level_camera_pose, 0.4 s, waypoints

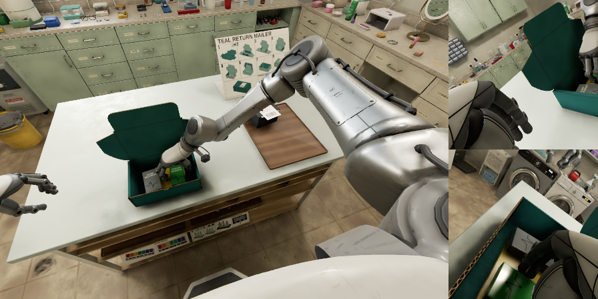R -179 627 384, -4 100 -1, -97 -4 -25, 65, tips 12 10 134, 25 91 135, 7 91 135, -11 44 71. L -486 491 225, 14 96 24, -18 26 -95, 26, tips 15 -29 135, 25 -72 135, 6 -71 135, -12 -72 131. Base. Head -19 51. Camera 1453, 0 78 63, 100 0 0
R455657346496600499403496475065t500500500i500500500m500500500r500500500 L379623306514596524482526405026t500500500i500500500m500500500r500500500 B500500500 E500500

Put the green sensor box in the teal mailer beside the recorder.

R455651346496600499403496475064 L379623306513596524482526405028t500502499i500498500m500498500r500498500
